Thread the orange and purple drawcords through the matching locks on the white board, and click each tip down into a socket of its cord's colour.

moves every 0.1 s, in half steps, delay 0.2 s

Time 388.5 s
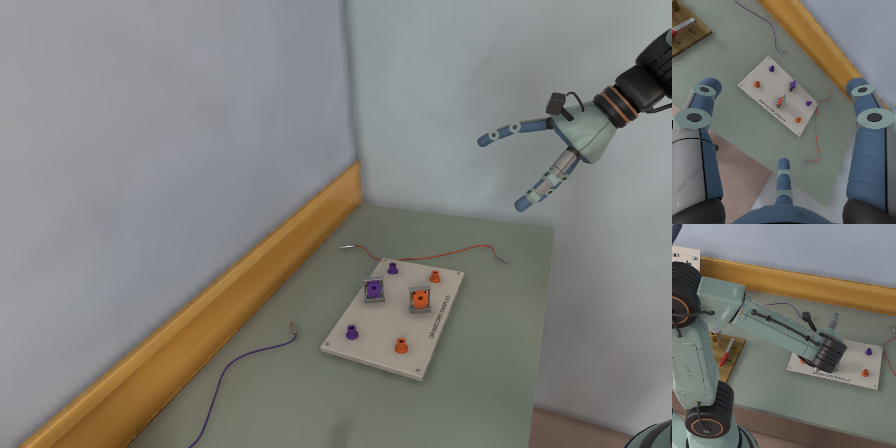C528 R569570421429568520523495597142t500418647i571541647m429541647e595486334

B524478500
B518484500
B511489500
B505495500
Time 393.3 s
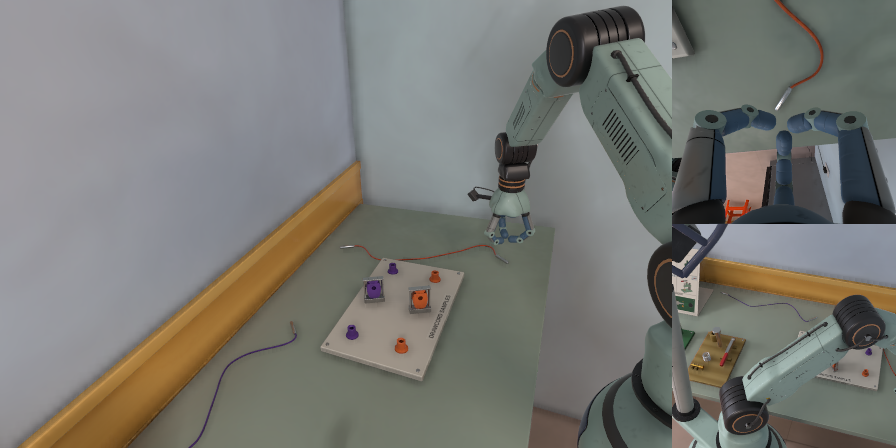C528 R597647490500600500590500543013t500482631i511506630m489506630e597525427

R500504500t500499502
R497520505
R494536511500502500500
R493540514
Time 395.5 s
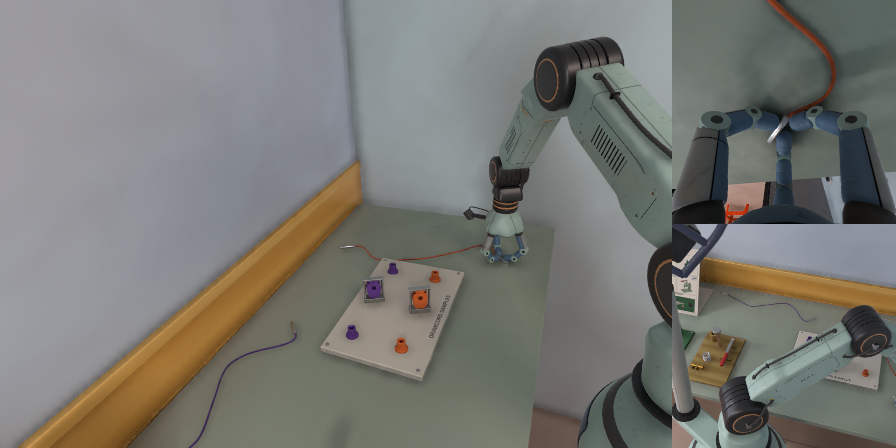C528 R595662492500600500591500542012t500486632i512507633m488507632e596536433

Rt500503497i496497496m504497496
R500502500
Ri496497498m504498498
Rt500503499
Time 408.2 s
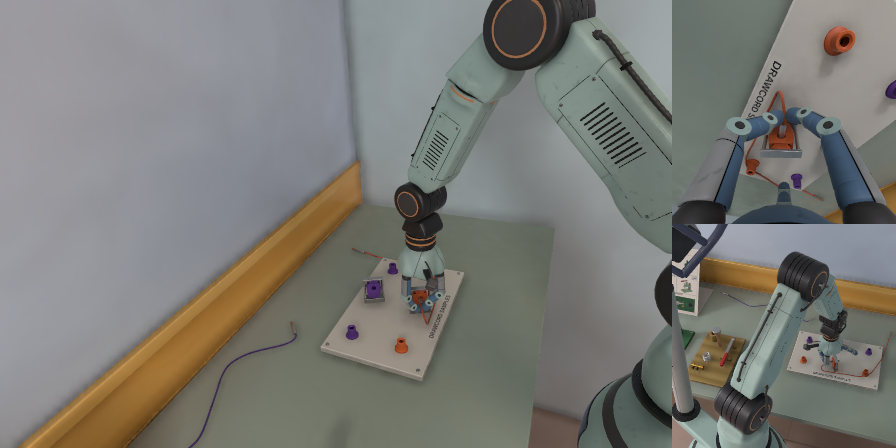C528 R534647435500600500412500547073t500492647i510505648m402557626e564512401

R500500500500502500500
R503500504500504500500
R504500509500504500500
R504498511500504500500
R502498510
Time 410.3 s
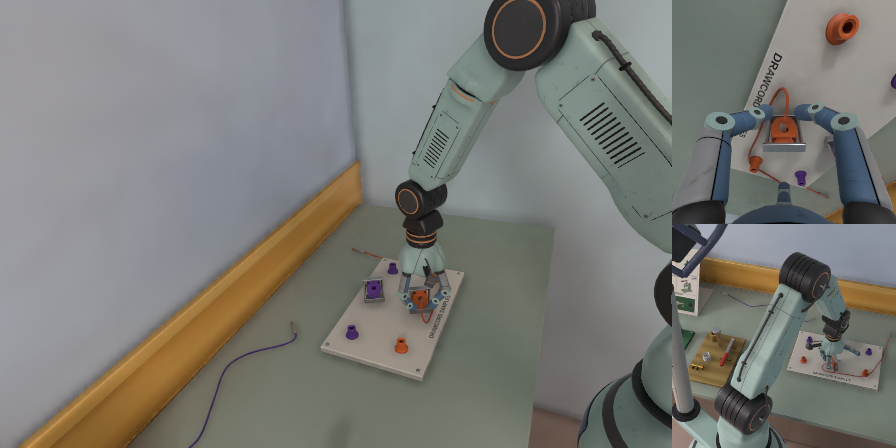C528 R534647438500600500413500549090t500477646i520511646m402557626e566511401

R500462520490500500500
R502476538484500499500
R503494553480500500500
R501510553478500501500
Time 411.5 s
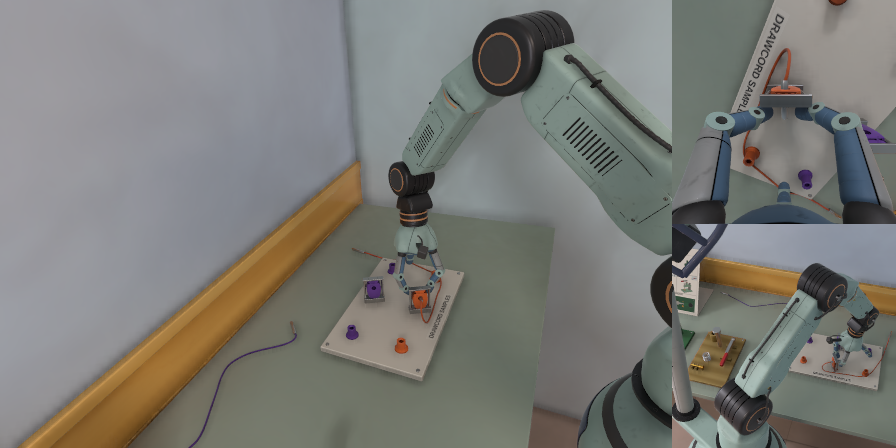C528 R534648450501598479413511548090t500477646i520512646m402557626e565523414

hold
R499498496
R500496492
hold
R499500496
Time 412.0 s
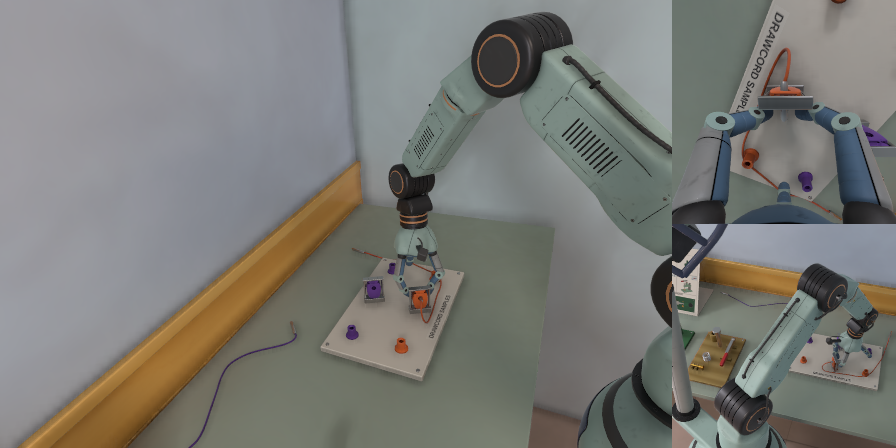C528 R534648450501598480413511548090t500477646i520512646m402557626e565522413

Ri500499501
R500500500
Rt500505502i496497501m504498504
Ri497498500m508495508
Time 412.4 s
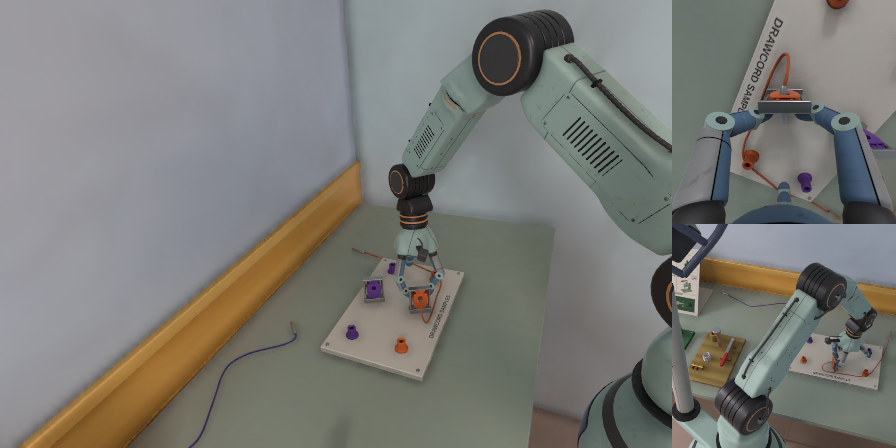C528 R534648449501598480413511548090t500477646i520512647m402557626e565522413

Ri496497500m508495508
Rt500502500i496497501m508495508
Rm509495507
Rt500502500i496497500m509495507
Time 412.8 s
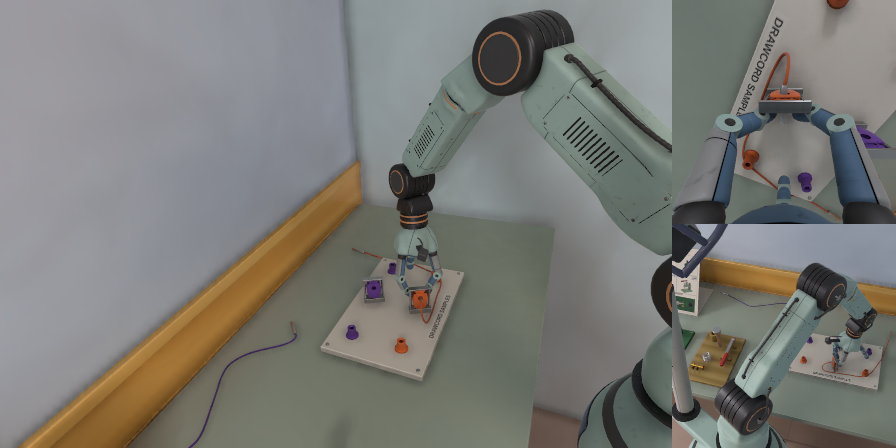C528 R534648449501598480413511548078t500482648i516510647m410552634e565522413

Rt500502500i496497500m509495506
Rt500503501i497496500m509495506
Ri497496500m509494505
Ri496495499m510494505
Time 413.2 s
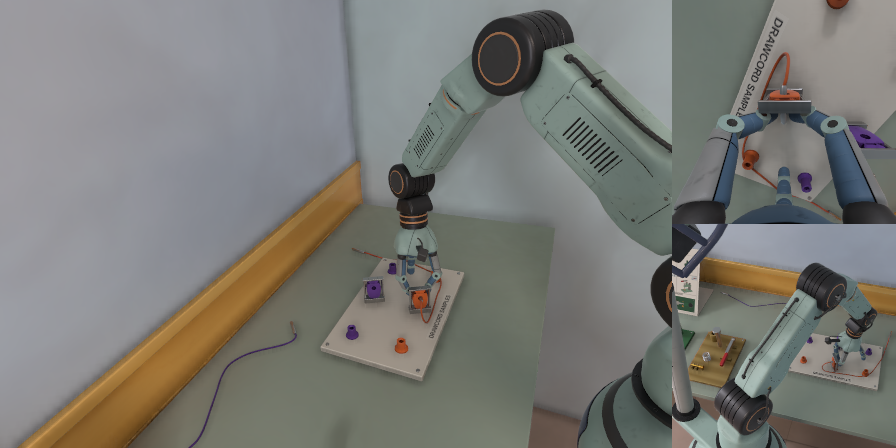C528 R534648449501598480413511548066t500484649i512507648m420546642e565522413

Ri495495499m510494505
Ri494495497m510495504
Ri493495496m510494504
Ri494496496m511494504
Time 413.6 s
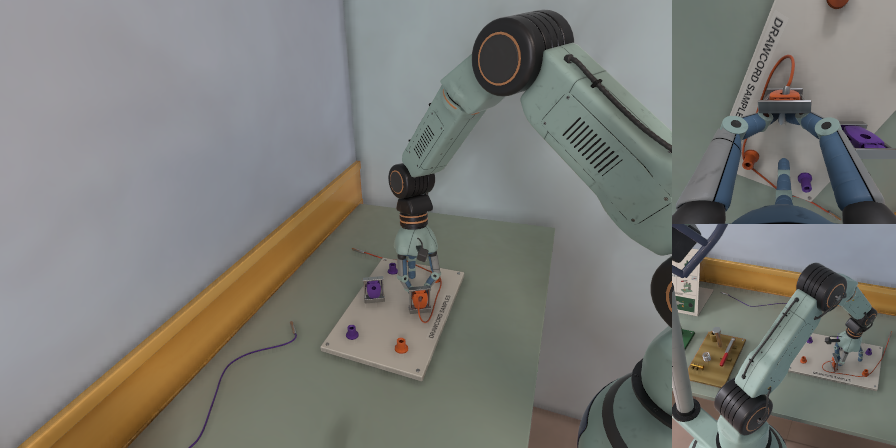C528 R534648449501598480413511548053t500485649i508504648m432539648e565522413

R502500508m511494503
R501500516t500501500i496498497m511494503
R502498522t500502500i498499498m509495502
R501498524i500500499m508495501
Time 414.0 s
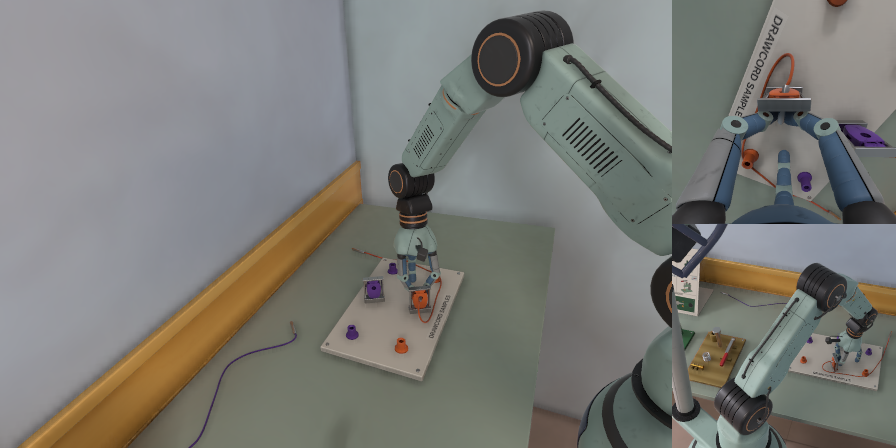C528 R534648451501598479413511548041t500485649i505503646m444532652e565523414

R499500533502500502500i503502501m505497500
R499502543506500501500m504498500
R499504547515498501500i502501502m503498500
R498506549523496501500m503498499
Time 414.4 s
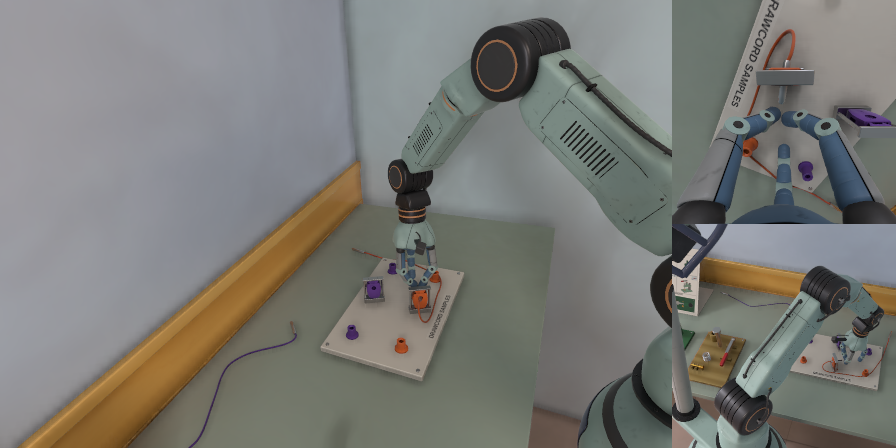C528 R534648458500598481413509548034t500487649i506503645m452528653e565525416

R498508549529498500500
R497512546531498502500m503498499
R497514546527496503500m504498499
R498518541523496501500m504498499
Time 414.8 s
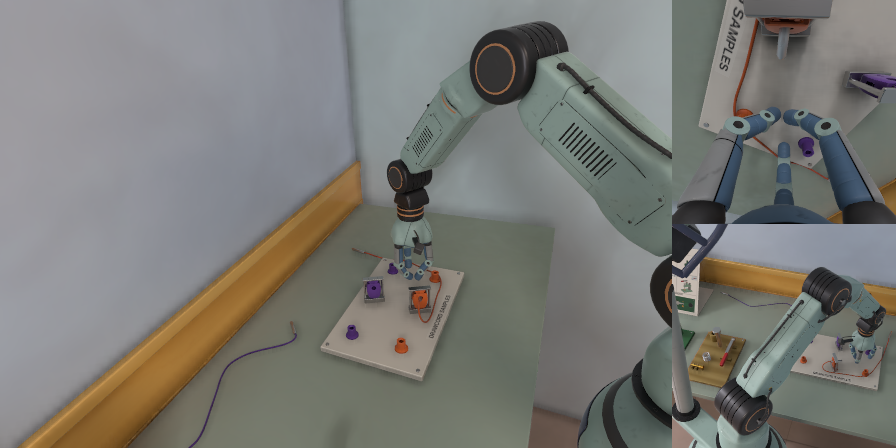C528 R534650469499600501412499547032t500487649i507504647m455526652e565526416

R498518529514500499500m504498499
R499516516506500499500m504498499
R500510508m504498499
Rm504498499
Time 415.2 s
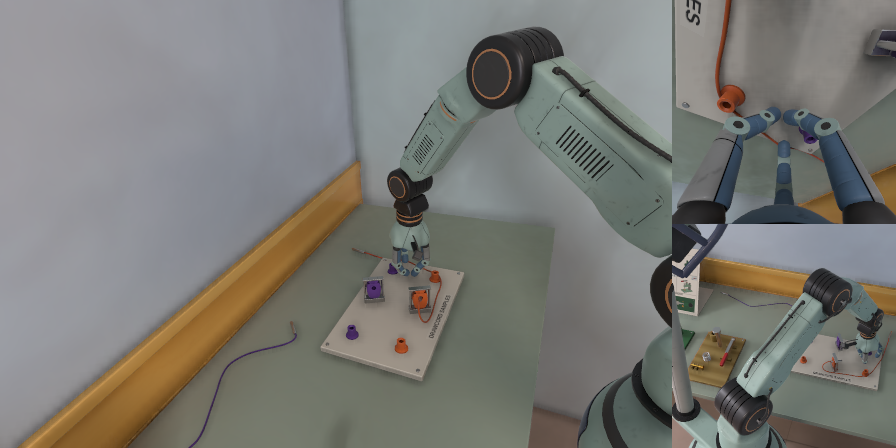C528 R533653476499599511411494546029t500487649i507504647m460523651e564528418

Rm503498499
Rm503498499
Rt500496499i504503500m505497499
Rt500495499m510494498
Rt500495499i504503500m510494498
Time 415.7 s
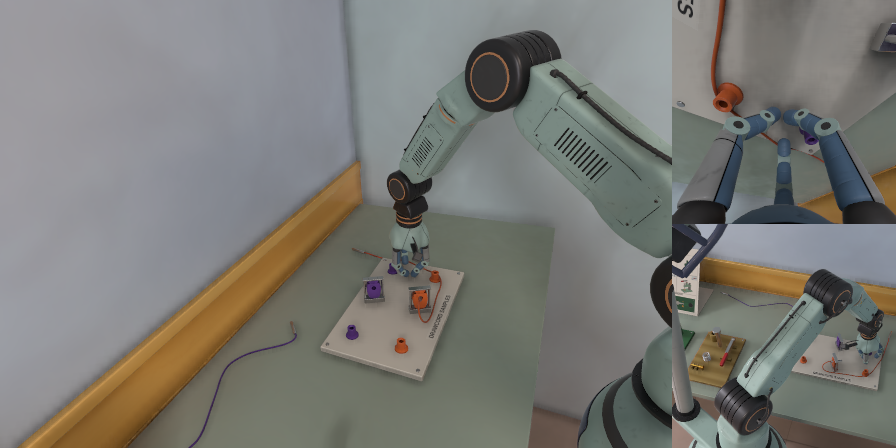C528 R533654477499599512411494546026t500486649i507504647m465520649e564529418

Rt500495499i505502500m509495499
Rt500495499i505502500m508496499
Rt500496499i505502500m506496499
Ri504503499
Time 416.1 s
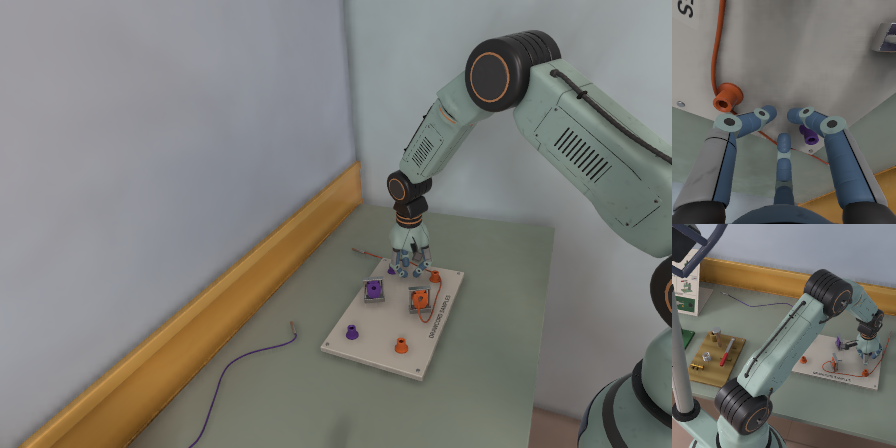C528 R533654477499599512411494546026t500480648i513507647m476514648e564529418

Rt500499499i505503499
Ri505503500
hold
Ri502501501
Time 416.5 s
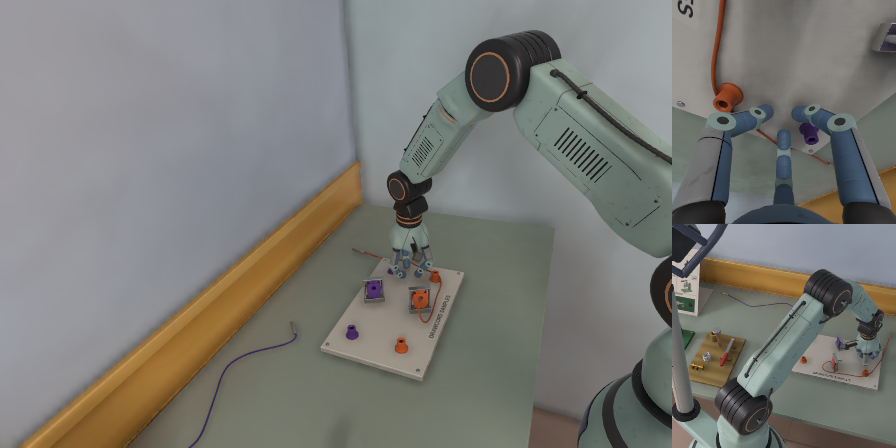C528 R533654477499599512411494546029t500477647i518510646m480511647e564529418

hold
hold
R502486487498500500500
R501472473494502501500
R502472461484502499500
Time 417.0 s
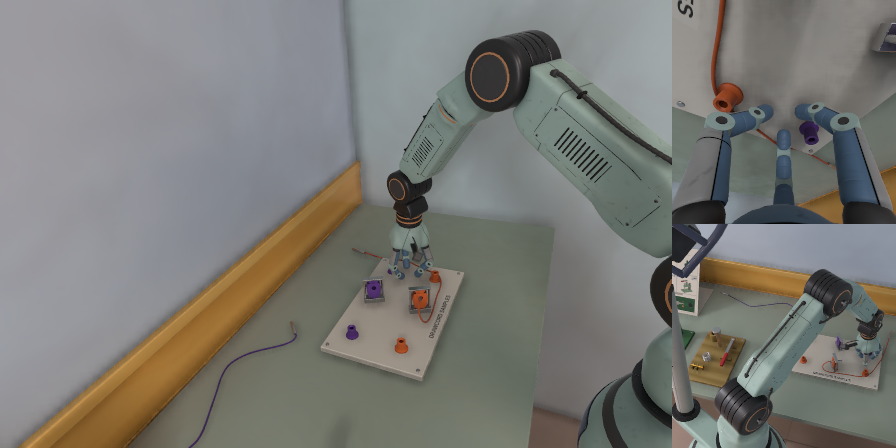C528 R533653476499599511411494546030t500477646i520511647m480511647e564527417

R503480453473502499500
R503488454467502499500
R505496456463502499500
R504500450463504499500
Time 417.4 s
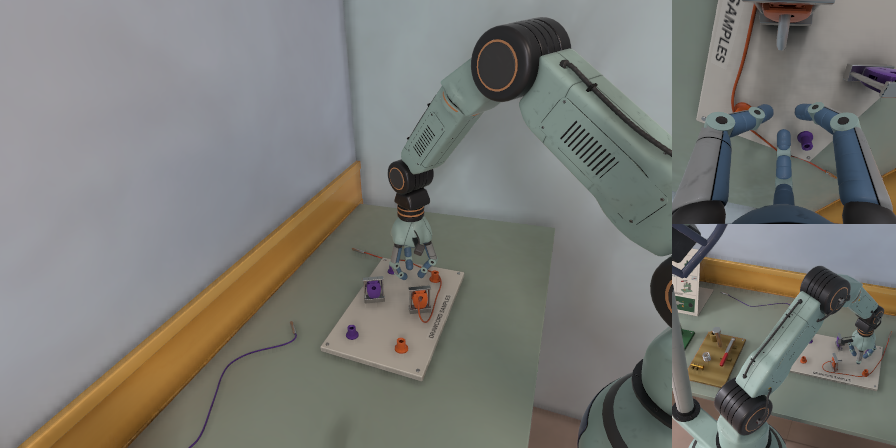C528 R534648466500600494412502547030t500477646i520511647m480511647e566525416

R502500449467504499500
R501500455477502499500
R501502465488500500500
R501502473
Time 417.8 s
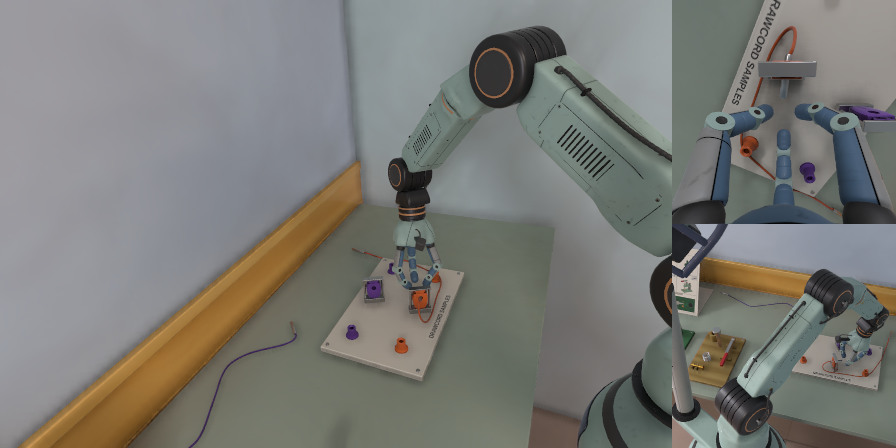C528 R535648455500596472413514547030t500477646i520511647m480511647e566527418

R502502479498500500500
R500500488
hold
hold
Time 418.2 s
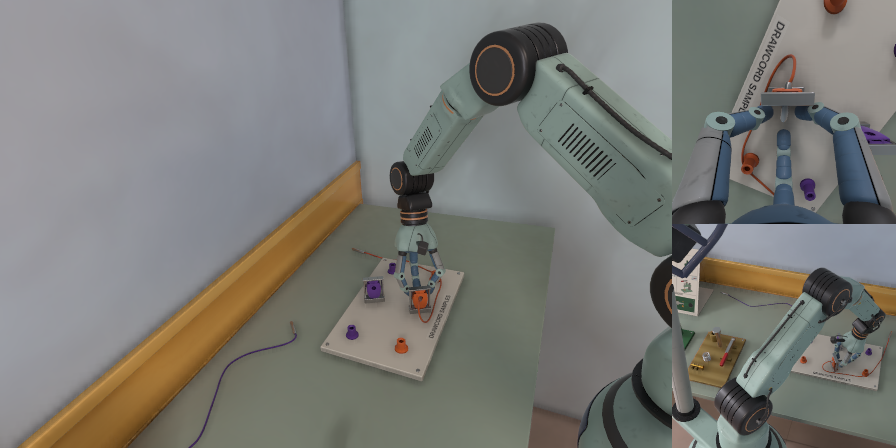C528 R535648450500595469413515547030t500477646i520511647m480511647e565526417

hold
R499498496
R499496494
R499498494
Ri502499500
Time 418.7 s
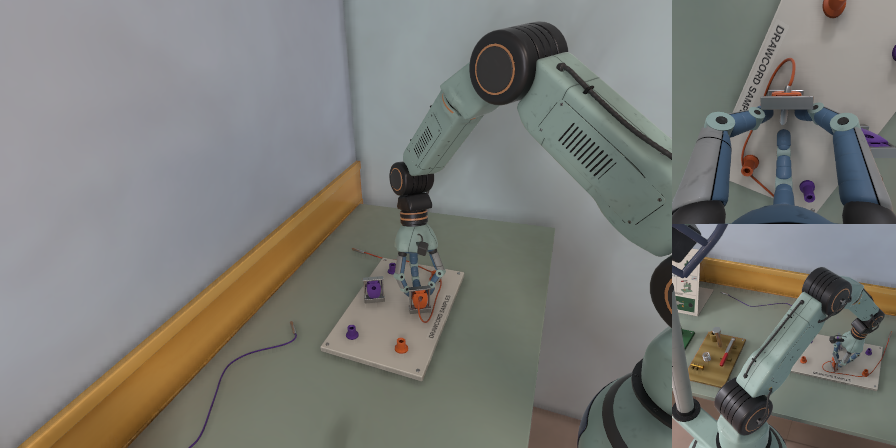C528 R534647449500595469413515547030t500477646i519512647m480511647e565526416

Ri504498500
Ri505497500
Rt500505502i504498501m495503500
Ri497495501
Rt500505502m495503500
Rt500506501m494504500
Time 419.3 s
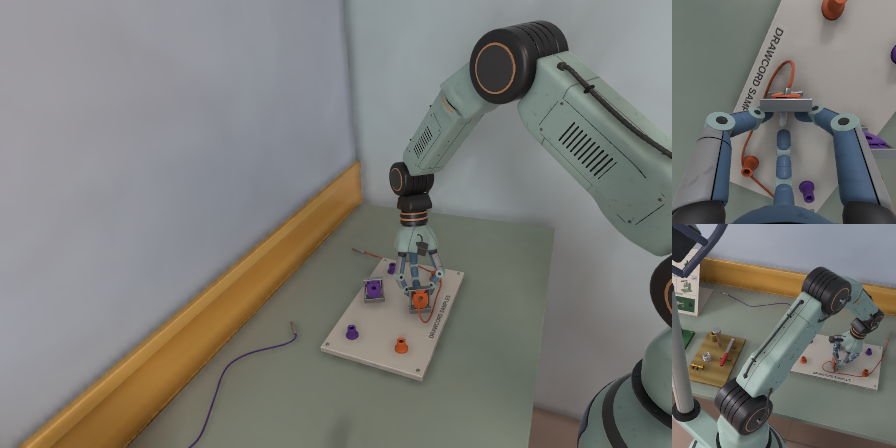C528 R534648449500595469413515547029t500479648i518512646m478512647e565525416

Rt500506501m494504500
Rt500506500i499496500m495503500
Rt500510498
Rt500510496i499496500
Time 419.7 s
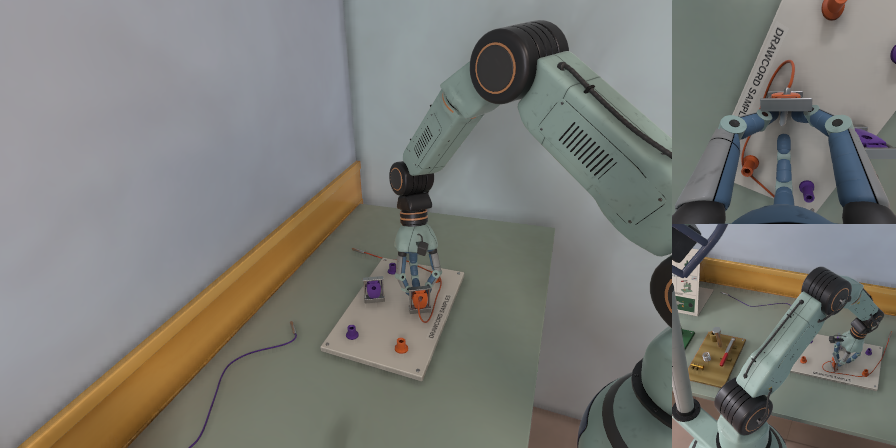C528 R534647449500595469413515547028t500485650i515510647m471517647e565525416

R502500500t500505497i499496500
Rt500500498
Rt500498498
Rt500498498
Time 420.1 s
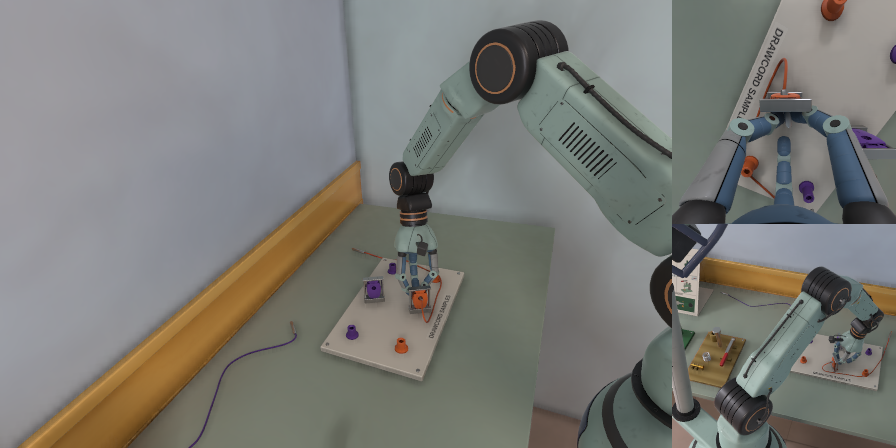C528 R534647449500595469413515547023t500493647i514509648m470518647e565525416

Rt500498499
Rt500499500
R500500500t500501502i499496500
R500500502t500507500
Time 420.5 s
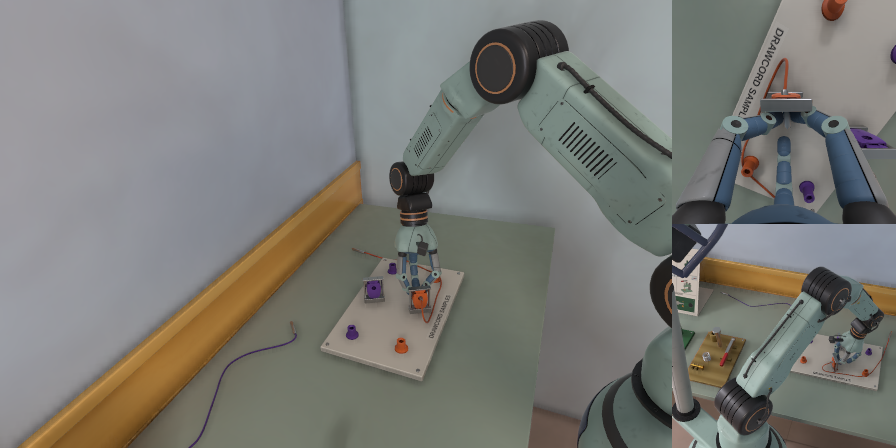C528 R534647449500595469413515547024t500490645i513508648m470518647e565525416

R501498504t500508499i498496500
R501498504t500508499
R499500504t500505499i497495499
R499502504t500502499
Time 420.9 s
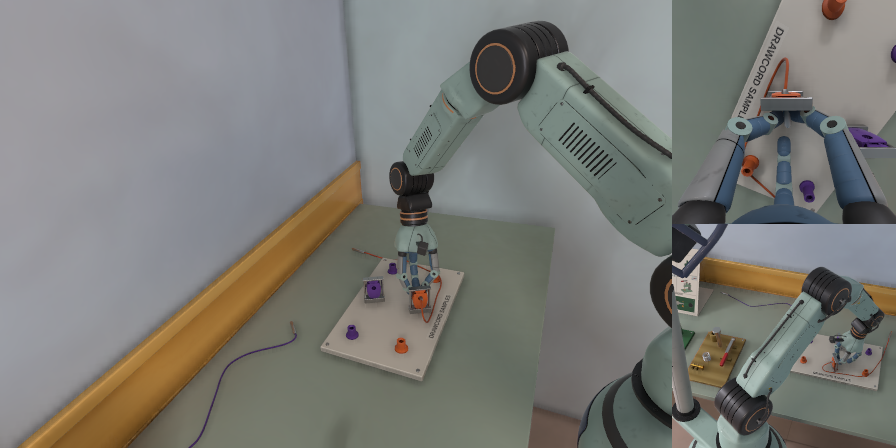C528 R534647449500595469413515547022t500494647i513508649m470518647e565526416

R501500504t500499498
Rt500496498
R500500502t500496498
hold
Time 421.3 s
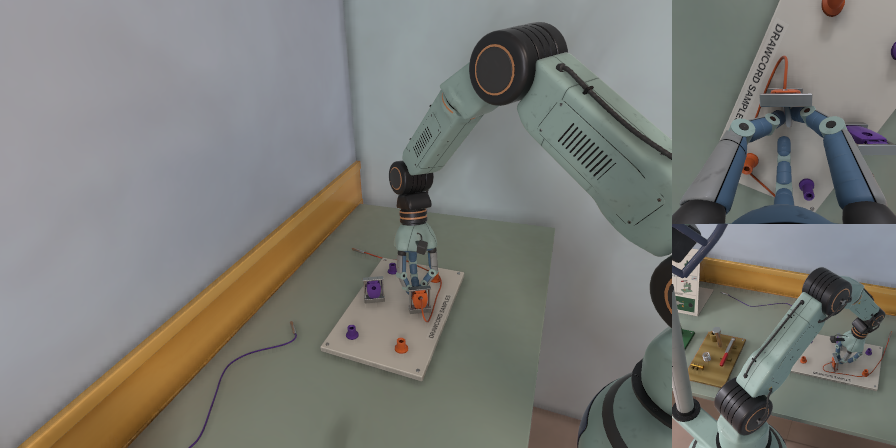C528 R534647450500595469413515547023t500493647i513508649m470518647e566526417

Rt500503501
Rt500507500i498497499
Ri498496500
R500500508t500508499
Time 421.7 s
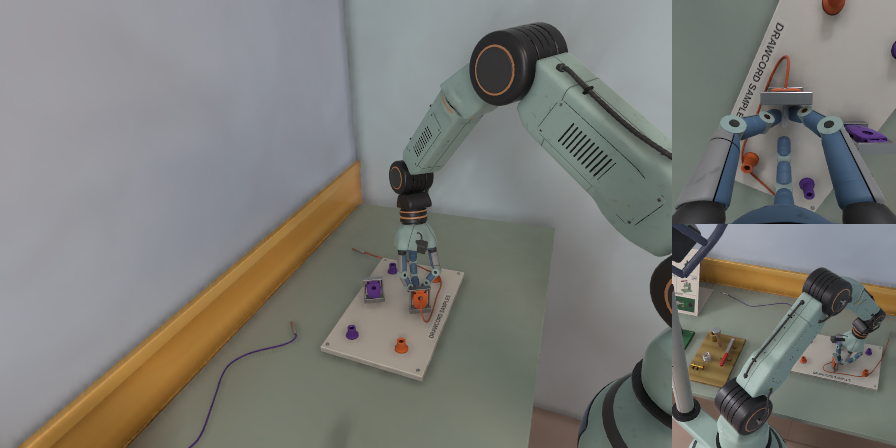C528 R534647450500595469413515547024t500490647i512506649m470518647e565526417

R500500518t500507498
R500500531502500500500
R500500539506500499500
R499504545516498501500
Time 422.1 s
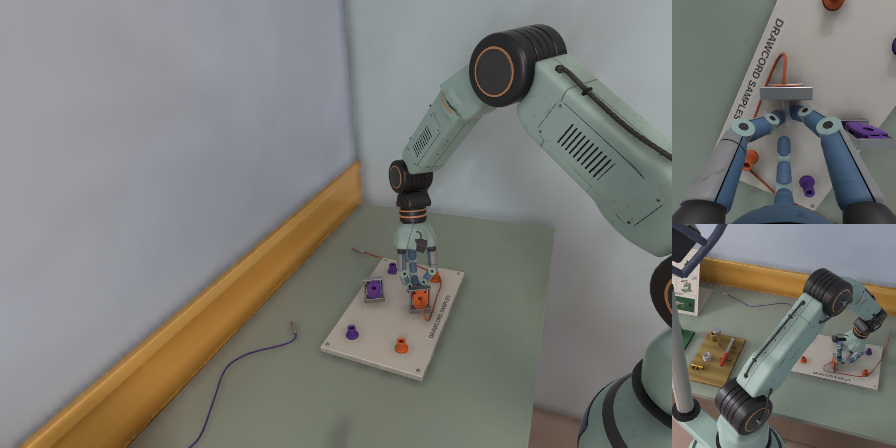C528 R534647453500595470413515547022t500494648i514507651m470518647e566528418

R498508549529496502500
R496508550537496501500
R496508548539498500500
R496512548537498501500
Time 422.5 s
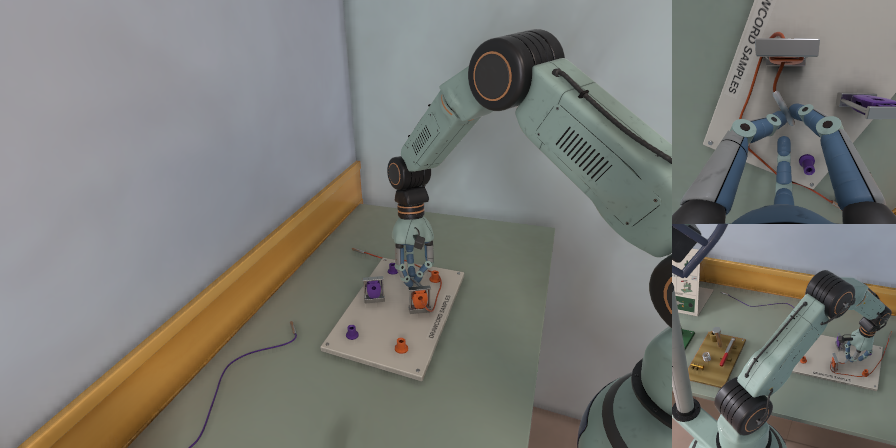C528 R534649464500599484412507547021t500496647i515506651m469518647e566527418

R497516546533496499500
R497520535522498499500t500494501
R499520523510500500500t500494501
R500512510
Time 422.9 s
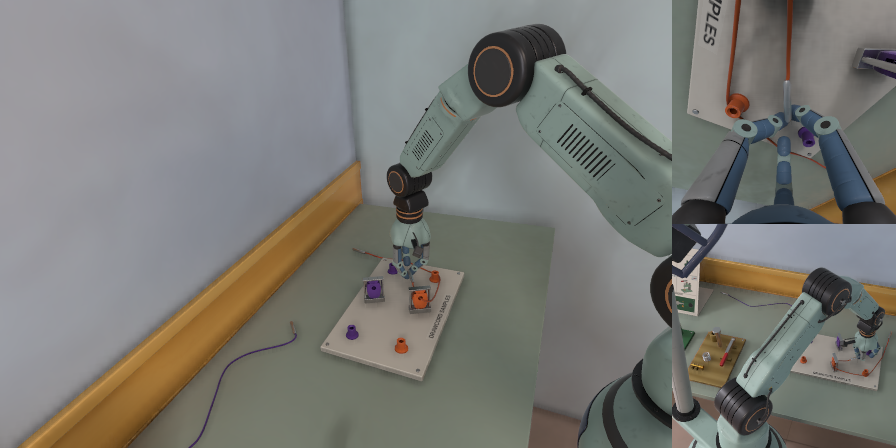C528 R533652475500600509411496546017t500498646i512503650m469518647e564528417

hold
hold
Rt500494499i505503500m506496500
Ri505502500m506497501
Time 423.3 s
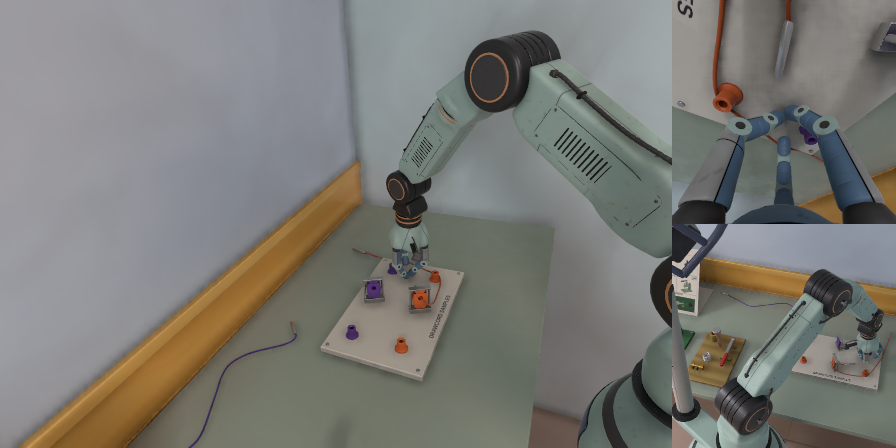C528 R533654477500599512411494546020t500492647i511502649m469518647e564529418

Rt500494499i505502500m506497501
Rt500492500i505502500m507496500
Rt500491501i505502500
Rt500492501i506503500
